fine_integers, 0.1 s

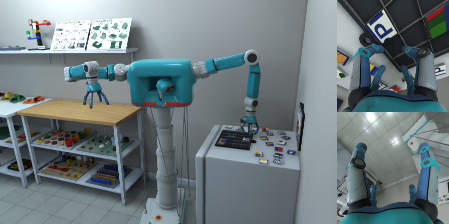R 334 -349 333, 0 0 -100, 0 100 0, 126, tips 0 -73 123, 72 0 123, 0 72 123, -72 0 123. L 50 594 41, 1 0 -100, -4 -100 0, 56, tips 0 35 123, 34 0 123, 0 -35 123, -35 0 123. Base. Camera 1764 307 756, -94 -15 -31, -14 99 -4
33434,-34919,33321,9,-31401,-7,12610,0,-7257,12321,7240,0,12327,0,7239,12327,-7240,0,12327,5037,59377,4075,-31373,649,-101,5592,0,3477,12342,3447,0,12315,0,-3455,12317,-3465,0,12339,0,0,0

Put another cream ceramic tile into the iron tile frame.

33478,-34937,33385,1,-31408,-9,12610,0,-7253,12323,7235,0,12329,0,7235,12329,-7235,0,12329,5259,60738,4085,-31396,252,-174,5636,0,3486,12340,3379,0,12312,0,-3474,12311,-3477,0,12333,-1,0,-2
